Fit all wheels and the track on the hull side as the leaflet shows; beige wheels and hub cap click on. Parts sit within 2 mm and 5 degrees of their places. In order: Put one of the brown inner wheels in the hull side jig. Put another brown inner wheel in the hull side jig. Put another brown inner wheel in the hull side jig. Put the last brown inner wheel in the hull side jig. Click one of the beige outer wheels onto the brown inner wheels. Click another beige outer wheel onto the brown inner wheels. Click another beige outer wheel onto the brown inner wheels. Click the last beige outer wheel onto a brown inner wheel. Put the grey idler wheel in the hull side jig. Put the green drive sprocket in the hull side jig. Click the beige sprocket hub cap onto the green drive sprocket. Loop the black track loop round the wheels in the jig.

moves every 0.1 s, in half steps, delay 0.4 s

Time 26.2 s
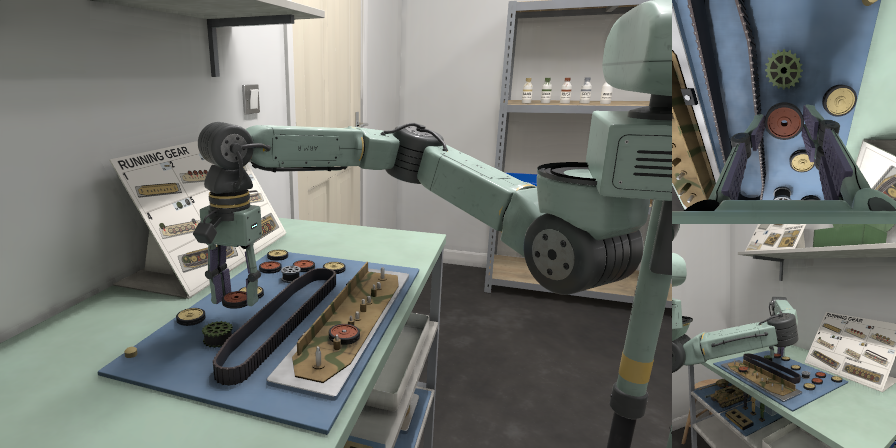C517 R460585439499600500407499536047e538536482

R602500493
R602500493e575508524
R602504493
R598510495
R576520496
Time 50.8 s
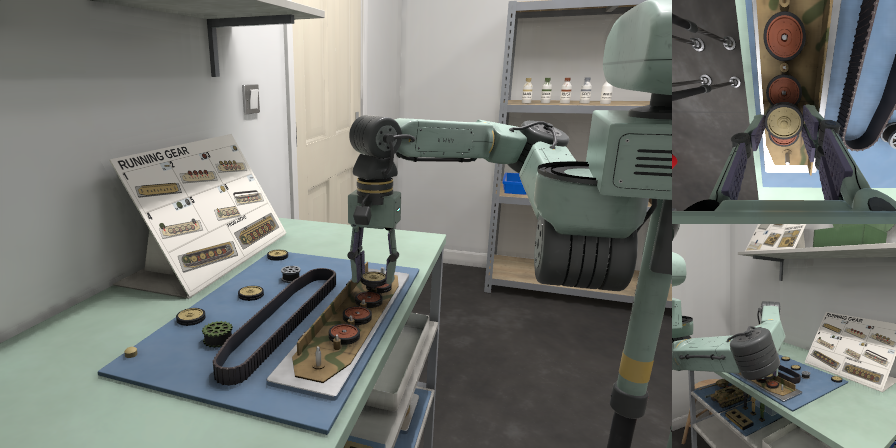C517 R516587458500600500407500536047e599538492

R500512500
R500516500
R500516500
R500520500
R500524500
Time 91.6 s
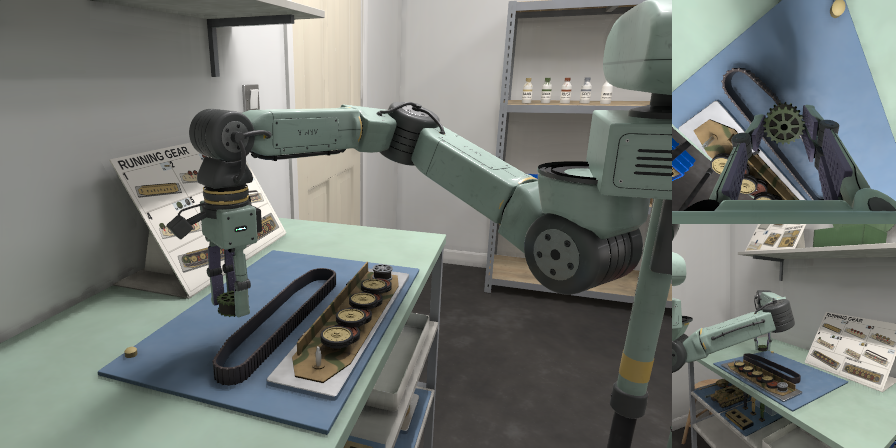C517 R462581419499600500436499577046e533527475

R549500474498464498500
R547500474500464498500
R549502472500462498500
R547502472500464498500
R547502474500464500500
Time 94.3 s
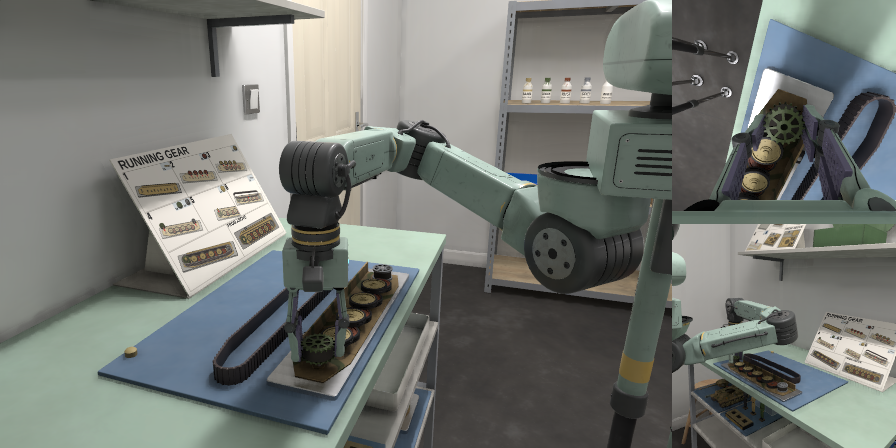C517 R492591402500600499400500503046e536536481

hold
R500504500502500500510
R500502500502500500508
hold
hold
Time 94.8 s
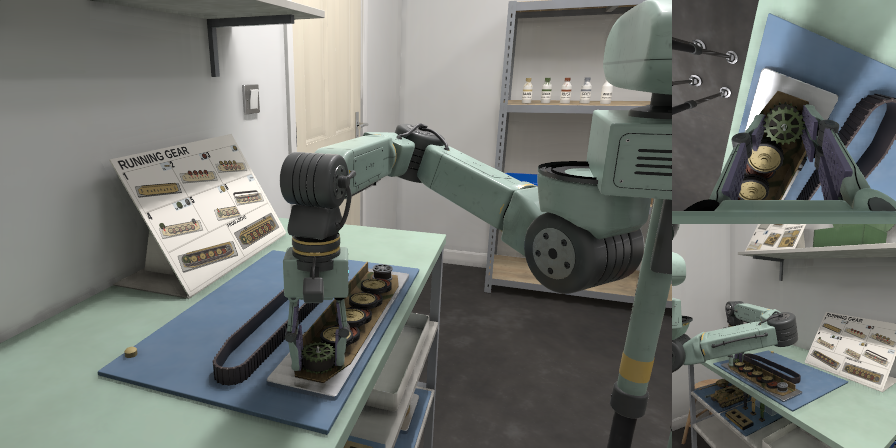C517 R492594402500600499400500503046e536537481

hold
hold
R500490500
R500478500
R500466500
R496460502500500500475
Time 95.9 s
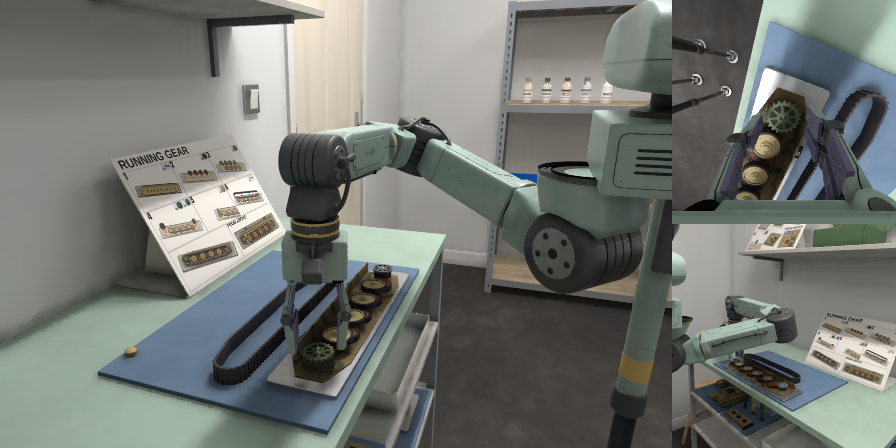C517 R490586402499600500400499504049e536533480

R401500517500514502500
R399500517500514502500
R397500517502514502500
R399502517502514502500
R397502517500516502500
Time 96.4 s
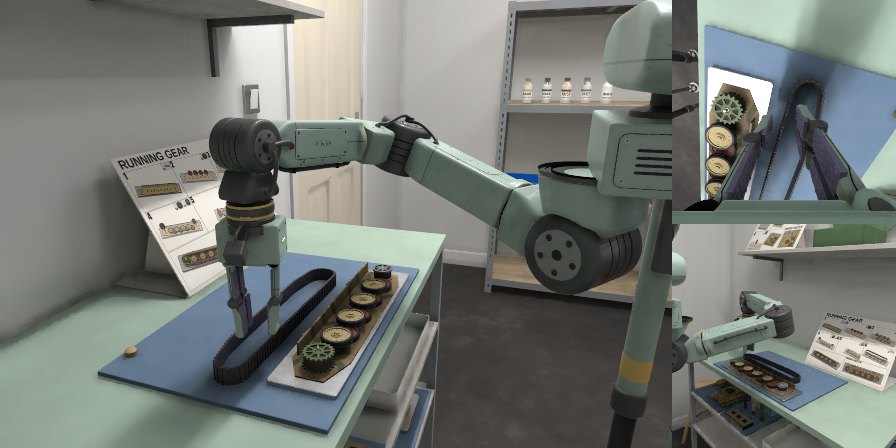C517 R466583406501600499401501515029e526532473

R397502519500516502500
R401502517502514504500
R403510515502512504500
R409520516502512502500
R437532511
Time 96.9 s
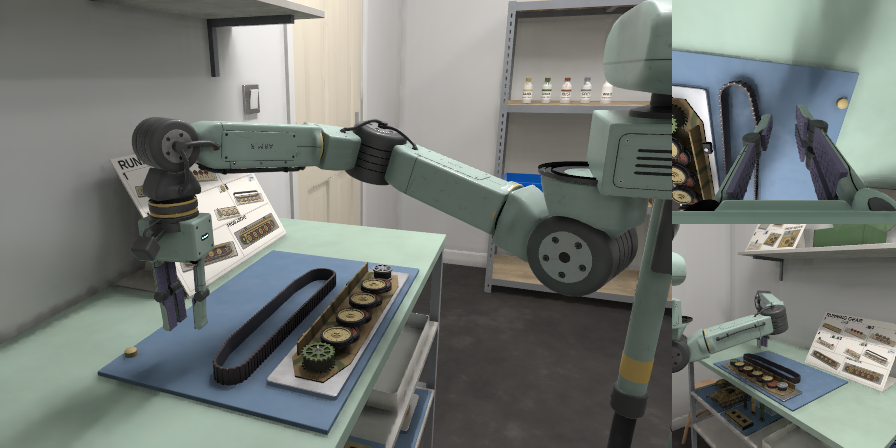C517 R439583411501600499404502528029e513534460

R466536506500504502500
R486526501
hold
R500502500502500502500
hold
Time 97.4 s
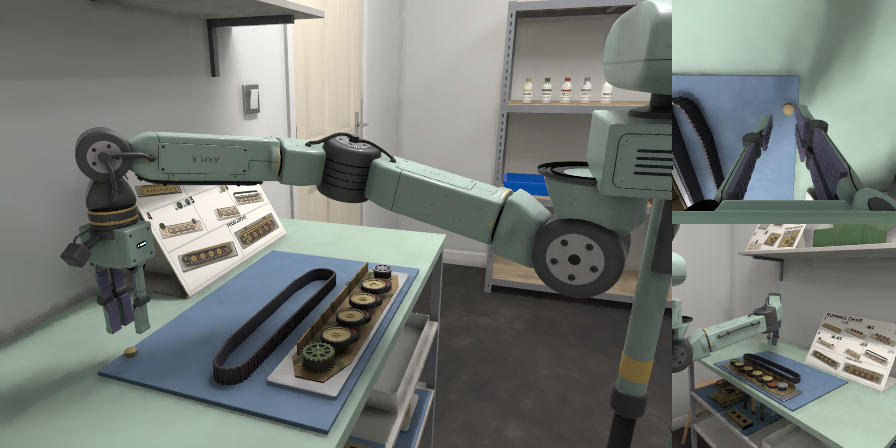C517 R420588415501600499407501536029e503538447

R500500500
hold
hold
R500510500
R500520500
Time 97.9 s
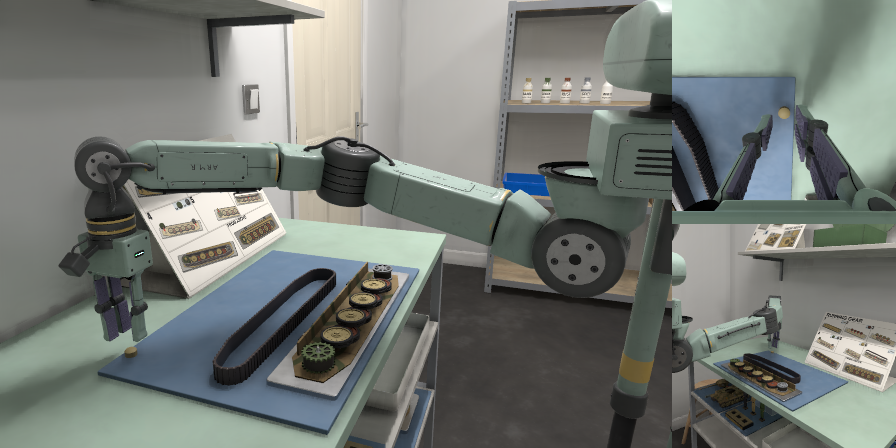C517 R420590415500600500407500536029e504539447

R500528500
R500526500
R500520500
R500514500500500500480
R500508500
R500504500
R500502500
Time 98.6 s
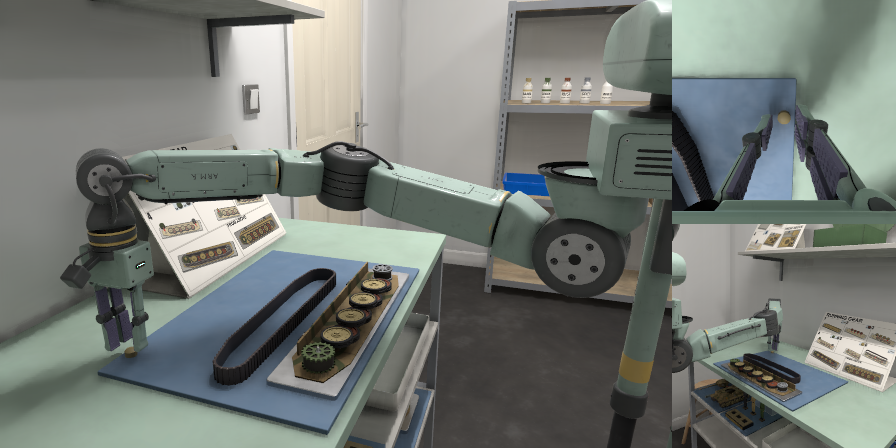C517 R420595415500600500407500537029e503542448

hold
hold
hold
hold
R500488500
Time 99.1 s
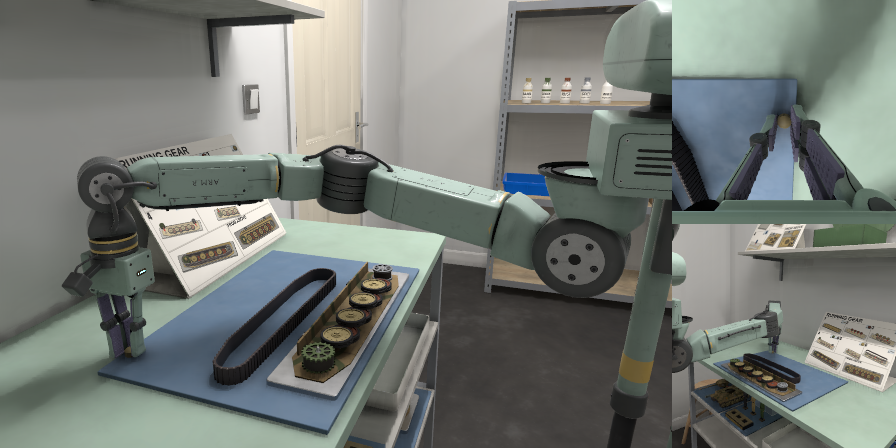C517 R420597415500600500407500537016e503542448

R500476500
R500462500
R502454498
R518446497
R540442494
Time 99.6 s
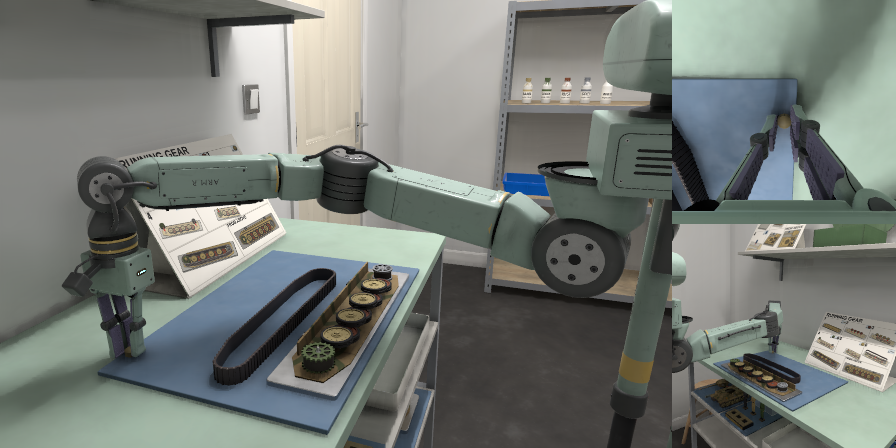C517 R420595415500600500407500537016e503541448

R569458489
R589478484
R599494483
R601498483
R603500481
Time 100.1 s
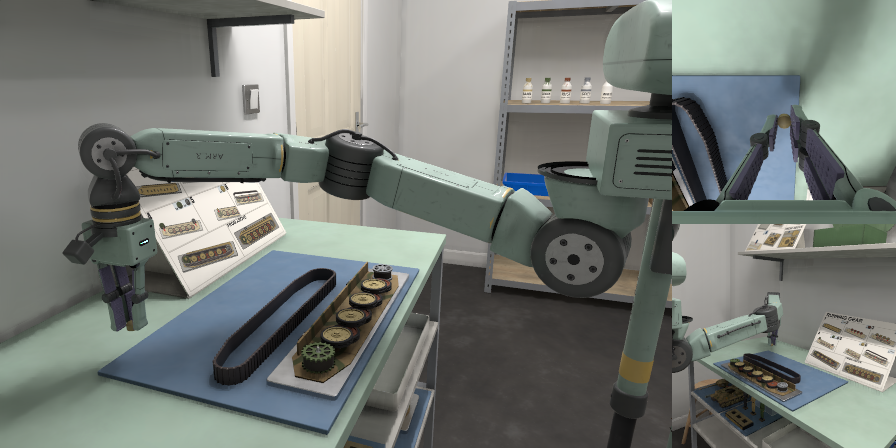C517 R425582414499600500407499536016e508534453

R603502481
R599502483e544500542
R601500483
R601500481
R599500481
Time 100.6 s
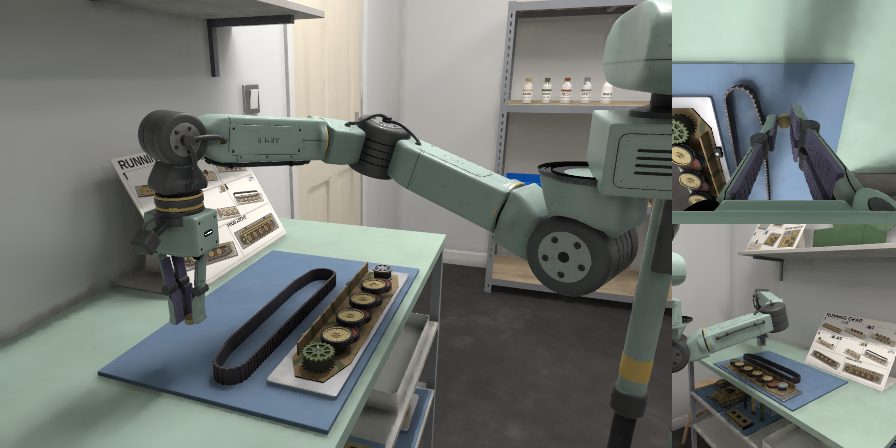C517 R451581409499600501407499536016e521530467

R601504481
R597506483
R575512486
R555518491
R528518493
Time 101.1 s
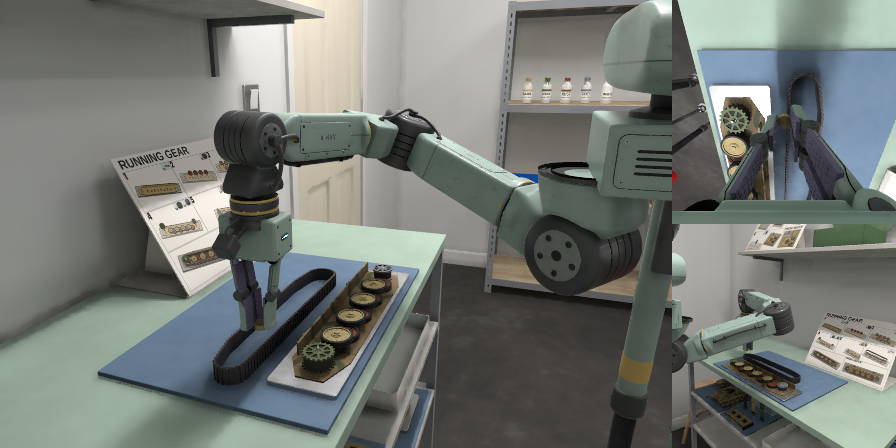C517 R477581404499600501407499536016e533529476

R508514498
hold
hold
hold
hold
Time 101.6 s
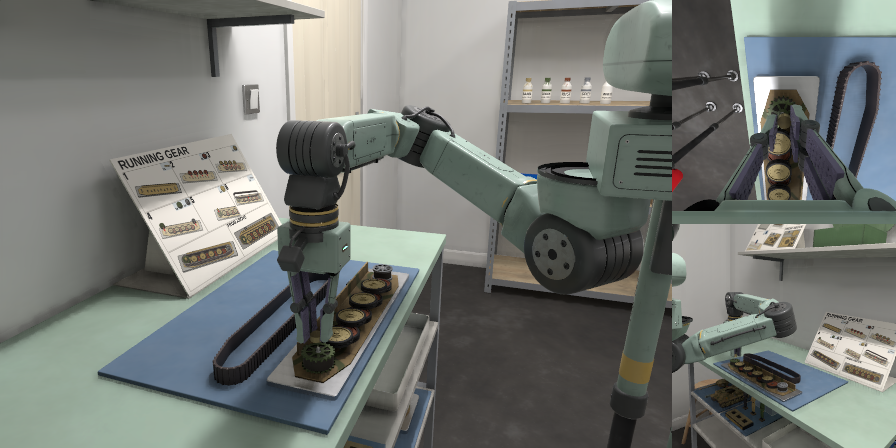C517 R492584401500600500407500537016e537529479

hold
R502502500
R502506500
R502510500
R500510500
R500510500
R500512498
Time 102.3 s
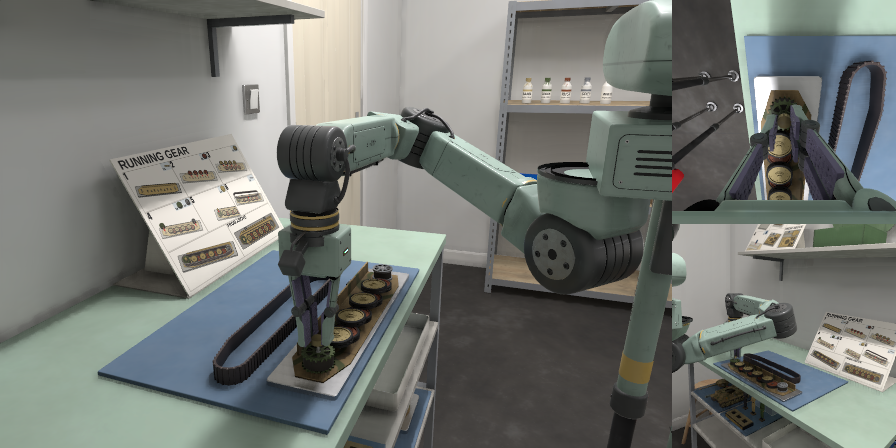C517 R492586401500600500407500536016e537530479

R500516500
R500516500
R500520500
R500524500
hold
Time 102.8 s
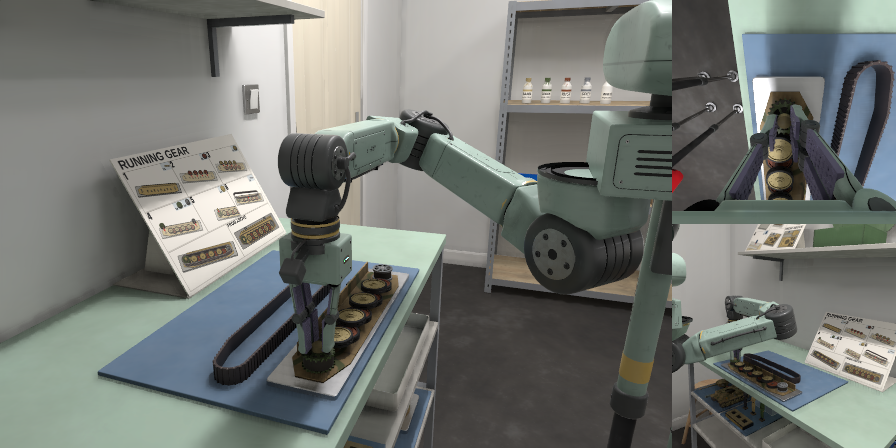C517 R492588401500600500407500536016e537531479

R500520502
hold
hold
R500506502500500500500
R500496502
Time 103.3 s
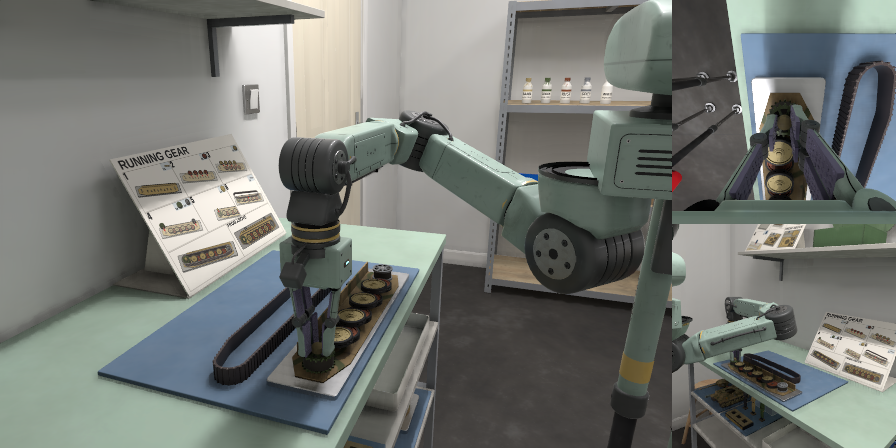C517 R492589401500600500407500536016e537531480

R502494502
hold
hold
R500496500500500500510
R500500502500500500508
hold
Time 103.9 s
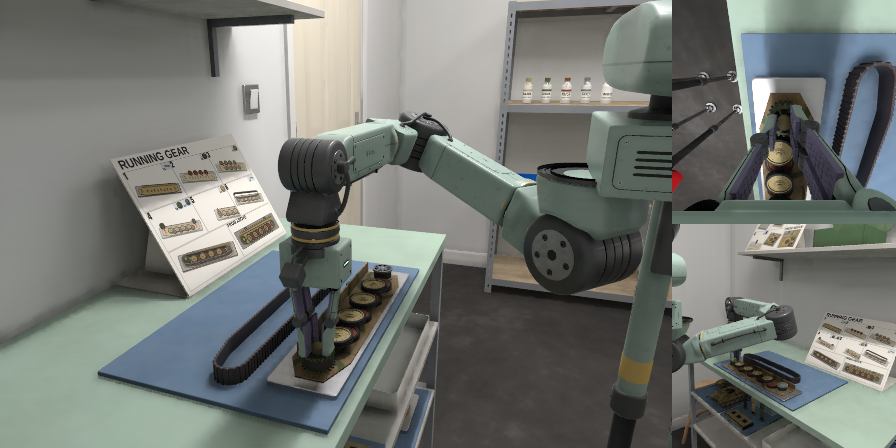C517 R492589401500600500407500536015e537531480

hold
hold
hold
hold
R500486498
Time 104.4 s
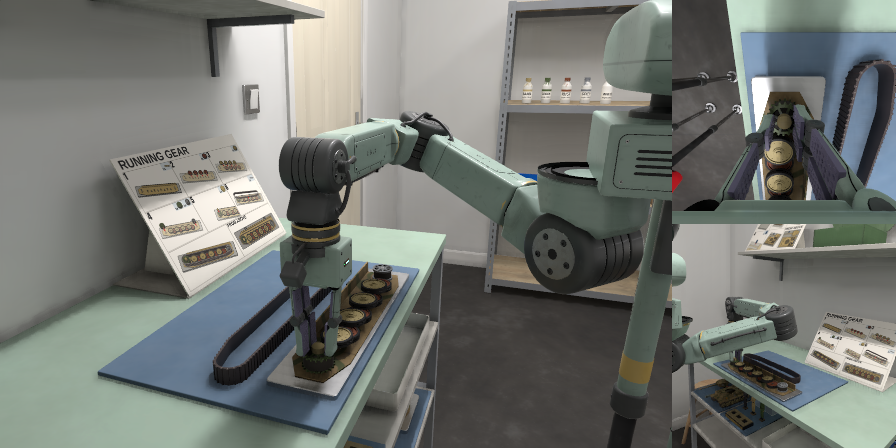C517 R492589402500600500407500536024e537531480

R498472504500500500540
R487468529500500500540
R473476559500500500540
R464486578500500500540
R460496586500500500540
R460500592500500500533
R458502594
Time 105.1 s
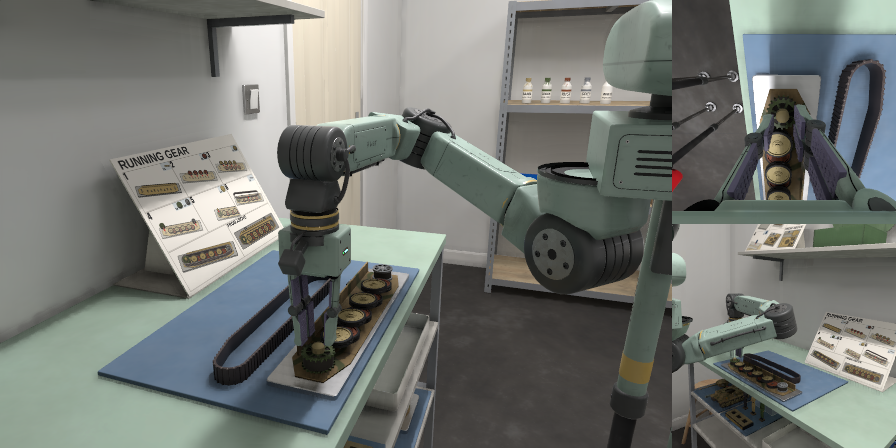C517 R490584405500600500407500536032e541530482

R460508588
R462518580
R473530559502500500500
R487534531
R496522510
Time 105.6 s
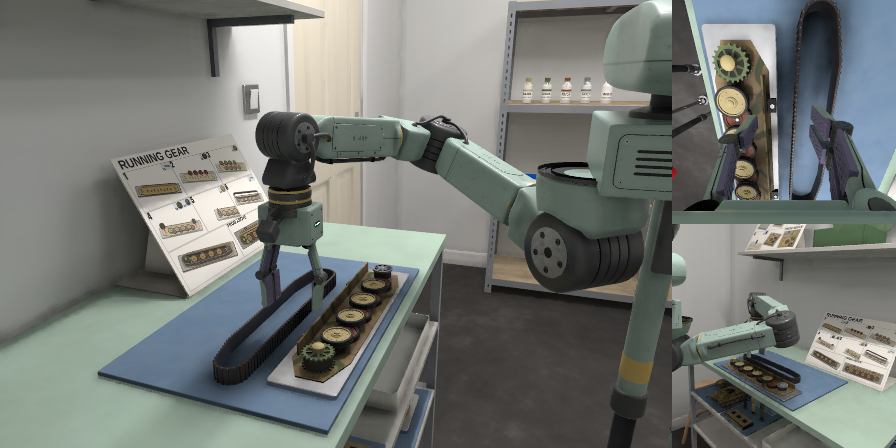C517 R480583428500600499407501536075e549535487

R498508502
hold
hold
hold
R500508500
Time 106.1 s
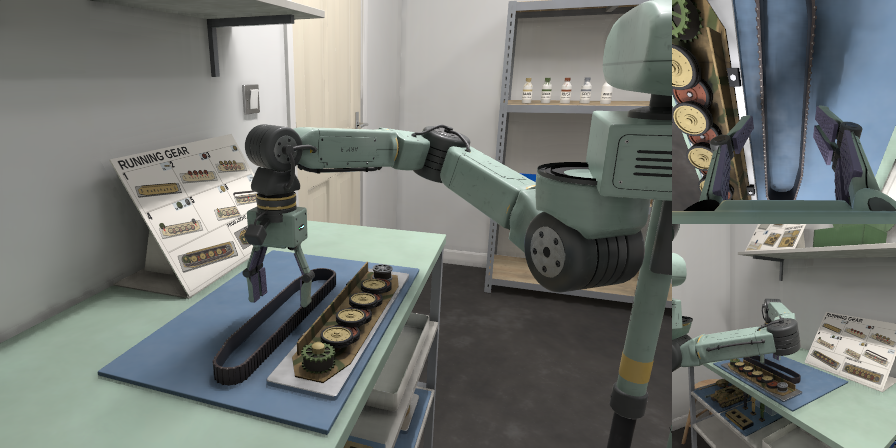C517 R475589439500600499407500536077e550539488

R500516500
R500518500
R500514500500500500477
R500508500
R500504500
hold
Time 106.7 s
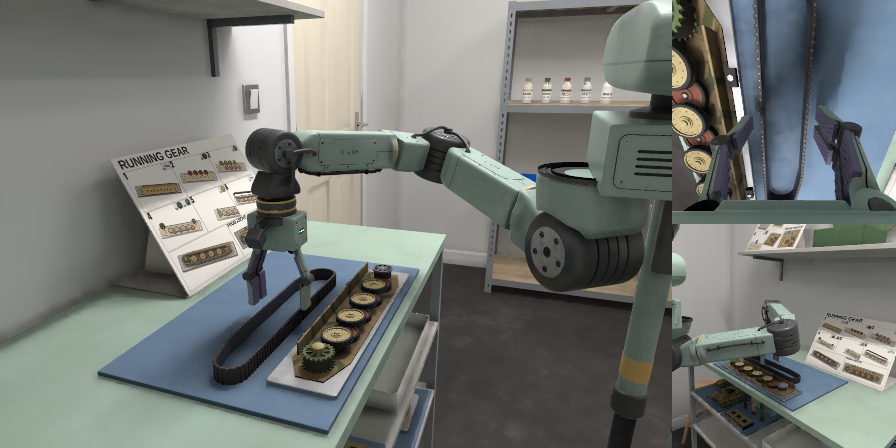C517 R475591439500600500407500536077e550540489

hold
R500488500
R500472500
R500454500
R504444500
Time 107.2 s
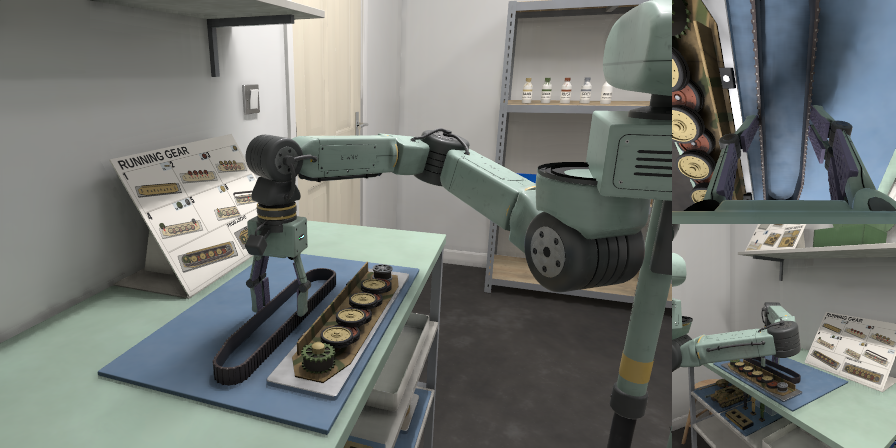C517 R475593439500600500407500536064e550541489

R526446499500510500500
R552454500500520500500
R578472502500530500500
R592488500500536498500
R598498501500540498500
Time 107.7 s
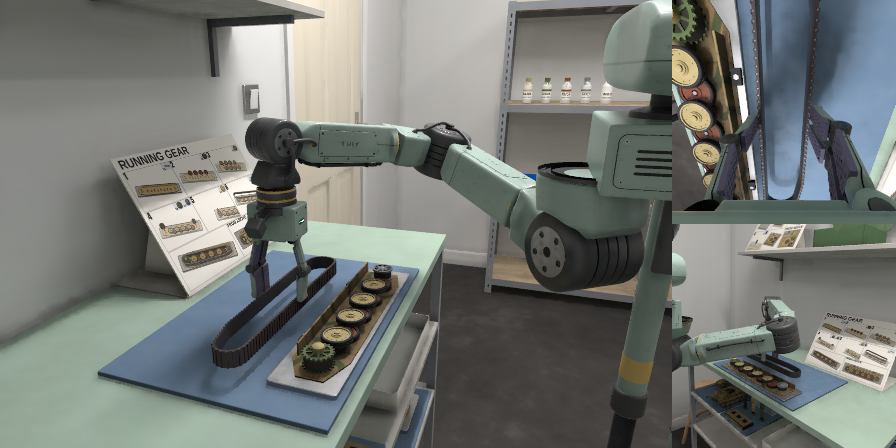C517 R476583439500600500407500537064e552535488

R594500500500540498500
R582502500498542498500
R560502499498542498500
R532502500498548498500
R510500500500556498500
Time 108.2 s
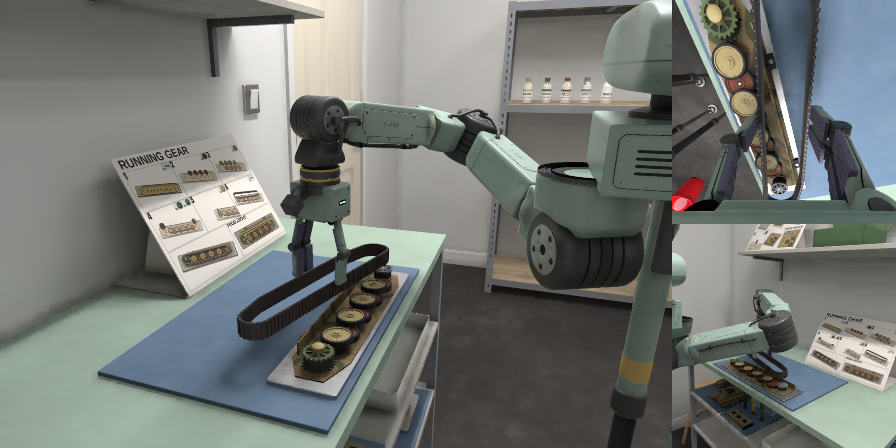C517 R497578439499600500422499563064e573530491

R500500500500568498500
R500500500500574500500e504488496
R500500500500576502500e502504502
R500500500500578502500e504498498
R500500500500576500500e500502500
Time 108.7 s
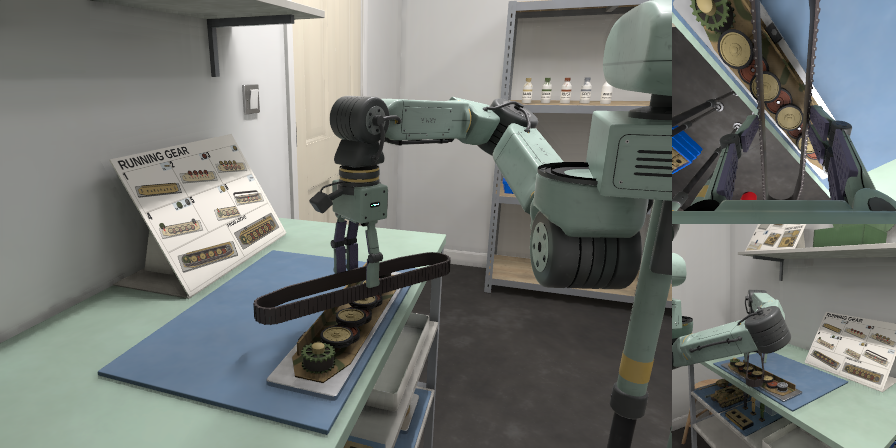C517 R508578439500600500458500591064e582524490

R500500500500578500500e498502500
R500500500500578500500e496508504
R500500500500578500500
R500500500500578500500e498504502
R500498500500578500500e500500500
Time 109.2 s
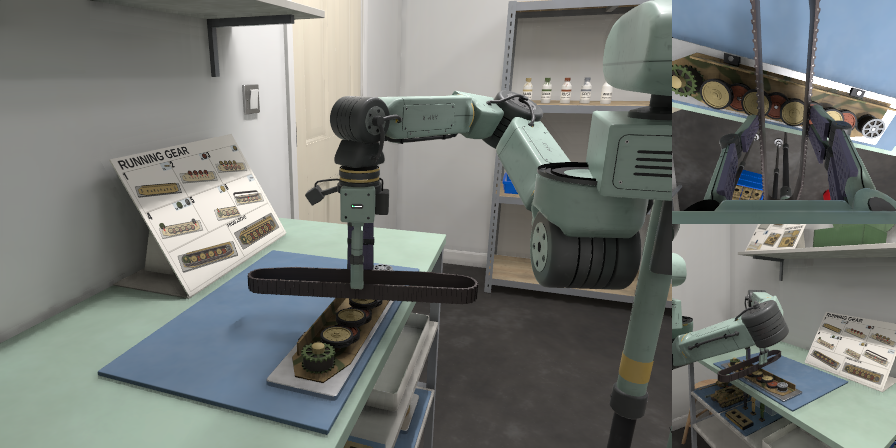C517 R508578439500600500526500597064e582524490

R500500500498578500500e496512504
R500500500500578500500e498502500
R500500500500578500500e500498498
R500498500500578500500e500498500
R500498500500580500500
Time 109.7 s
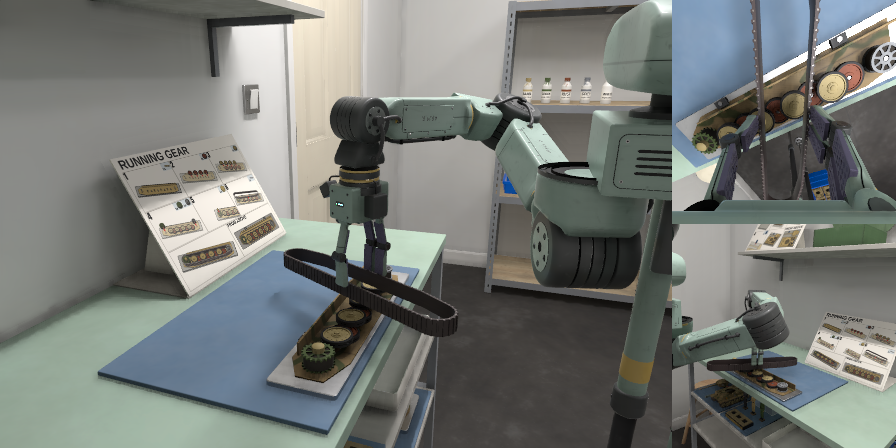C517 R508578439500600500583500555064e582525490

R500500500500574500500e502490496
R500500500500556500500e498510504
R500502500498536500500
R500512500500518500500
R500522500500506500500
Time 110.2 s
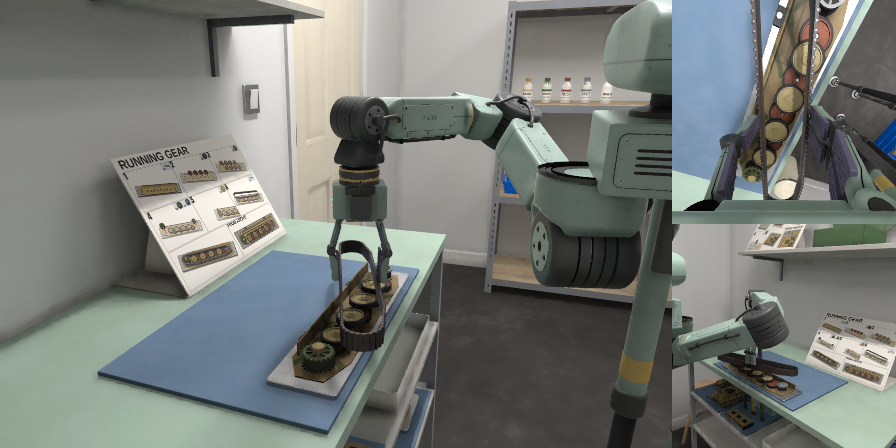C517 R508578439500600500599500487064e583523489

R500520500
R500514500
hold
hold
hold
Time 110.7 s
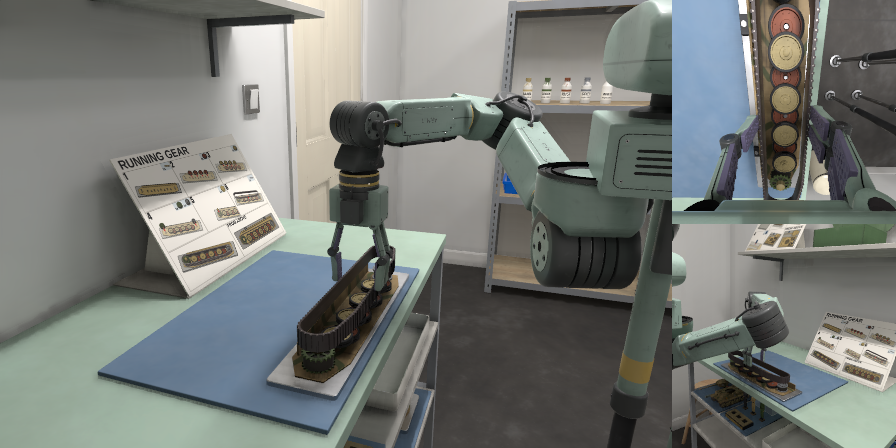C517 R508581439500600500593500464064e583525490

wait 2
R500500502500502500500
R500502502e498506502
R500506500e498510504
R500510500
R500514500
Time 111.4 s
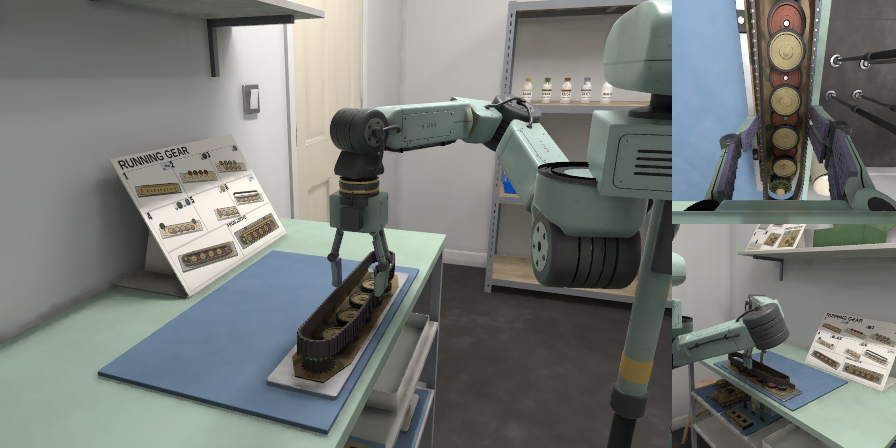C517 R508583439500600500593500464064e583525490

R500516500
R500518500
R500516500
R500514500
R500514500
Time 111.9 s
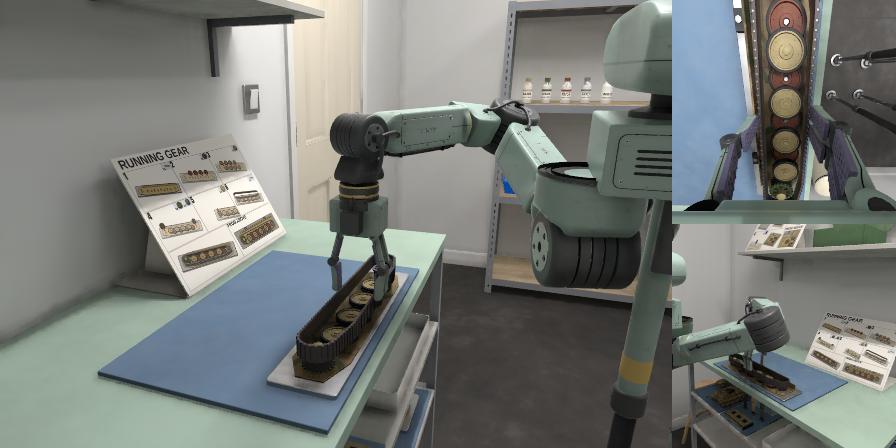C517 R508586439500600500593500463064e582527491

R500512500
R500508500
hold
hold
R500500500500500500513
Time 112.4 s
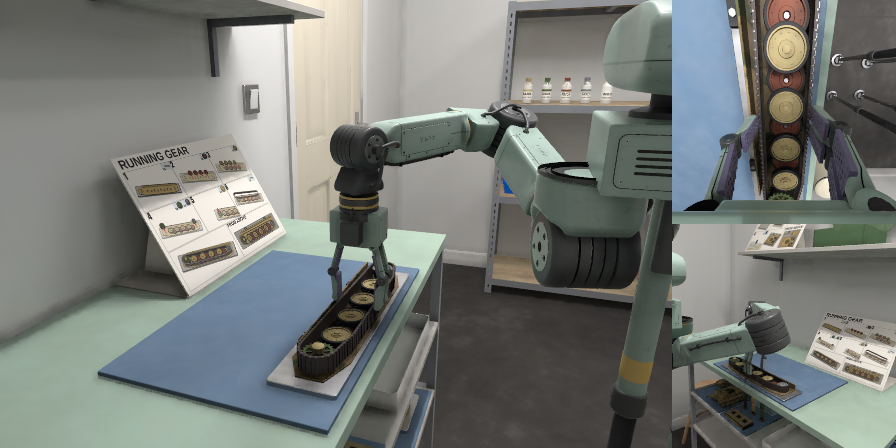C517 R508590439500600500593500464064e582528491

R500498500
hold
hold
hold
R500496500
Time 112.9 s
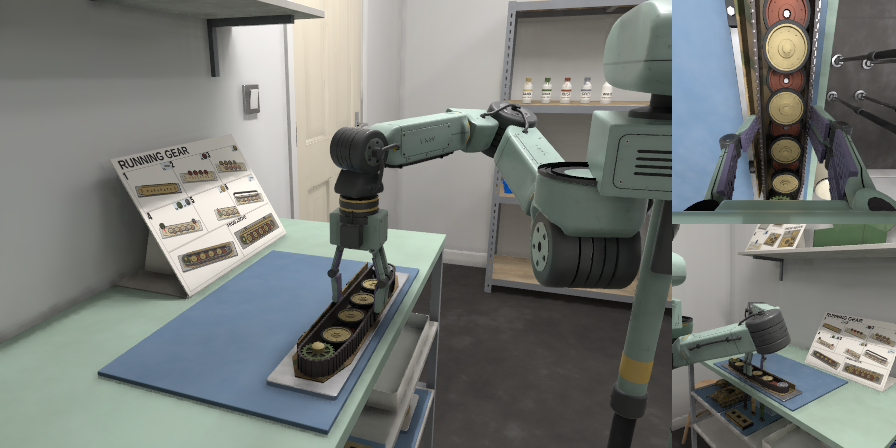C517 R508590439500600500593500464070e582528491

R500484500
R500472500500500500540
R500454500500500500540
R500438500500500500540
R500432500500500500537
